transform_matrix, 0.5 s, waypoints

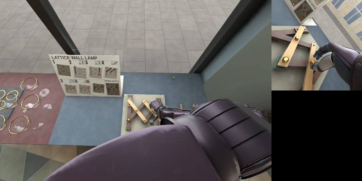R 259 -206 72, -1 0 -100, 100 -6 -1, 22, tips 13 22 105, 20 57 105, 5 56 105, -8 34 55, -18 33 50. Base. Head -22 63. Camera 107 -27 749, 42 -17 -89, -38 -92 0
matrix: 0.059 0.998 -0.007 0.259 0.998 -0.059 -0.002 -0.206 -0.003 -0.007 -1.000 0.072; gripper: 0.022; thumb: 0.013 0.022 0.105; index: 0.020 0.057 0.105; middle: 0.005 0.056 0.105; ring: -0.008 0.034 0.055; little: -0.018 0.033 0.050
base: 0.000 0.000 0.000
head: -0.390 1.098

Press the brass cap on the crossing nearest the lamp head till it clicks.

matrix: 0.058 0.998 -0.006 0.257 0.998 -0.058 -0.003 -0.207 -0.003 -0.006 -1.000 0.061; thumb: 0.013 0.021 0.104; middle: 0.005 0.057 0.105; ring: -0.008 0.033 0.055
